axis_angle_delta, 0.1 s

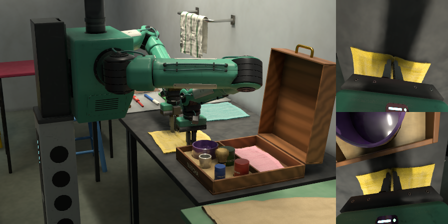R 392 -83 16, 0 3 -100, -100 6 0, 7. L 403 127 16, -1 -4 -100, 100 -4 -1, 7. Base. Camera -321 -1751 732, 33 89 -30, 94 -35 -1

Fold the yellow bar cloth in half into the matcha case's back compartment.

right position: 0.0 0.0 -0.3; rotation: -0.20 0.98 0.01 0.3; gripper: 0.7
left position: 0.0 0.0 -0.2; rotation: -0.29 0.29 -0.91 0.1; gripper: 0.8
base: 0.0 0.0 0.0
